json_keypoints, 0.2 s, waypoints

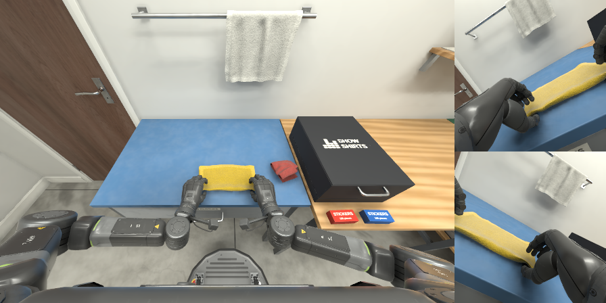R 384 -107 188, 56 18 -81, 82 0 57, 31, tips 15 24 124, 21 69 125, 4 70 125, -13 70 122, -28 72 110. L 382 96 190, 56 -17 -81, -82 0 -57, 30, tips 15 -23 124, 21 -69 126, 4 -68 126, -12 -69 122, -28 -71 110. Base. Head 0 48. Camera 75 0 773, 66 0 -75, 0 -100 0
{"right": {"points": [316.6, -127.8, 285.4, 363.1, -106.5, 174.0, 404.7, -106.5, 202.8], "thumb": [15.0, 23.8, 124.0], "index": [20.9, 69.2, 125.1], "middle": [3.9, 69.5, 125.2], "ring": [-12.8, 70.1, 121.6], "little": [-27.6, 71.7, 109.7]}, "left": {"points": [314.3, 116.5, 286.8, 360.8, 95.6, 175.3, 402.3, 95.8, 204.0], "thumb": [15.1, -23.1, 124.2], "index": [20.7, -68.8, 125.5], "middle": [3.8, -68.4, 125.6], "ring": [-12.3, -69.2, 121.9], "little": [-27.7, -71.2, 109.6]}, "base": [0.0, 0.0, 0.000], "head": [-0.002, 0.838]}

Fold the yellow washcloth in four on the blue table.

{"right": {"points": [315.4, -127.8, 305.4, 350.9, -106.5, 188.4, 404.8, -106.5, 222.0], "thumb": [14.7, 13.6, 124.3], "index": [20.8, 71.8, 125.1], "middle": [3.9, 72.0, 125.2], "ring": [-12.8, 72.5, 121.5], "little": [-27.6, 74.0, 109.6]}, "left": {"points": [314.4, 116.5, 308.0, 352.0, 95.5, 192.3, 401.6, 95.7, 223.1], "thumb": [15.1, -19.9, 124.7], "index": [20.7, -72.6, 125.6], "middle": [3.8, -72.9, 125.6], "ring": [-12.3, -73.4, 121.9], "little": [-27.7, -74.6, 109.6]}, "base": [0.0, -0.1, 0.000]}
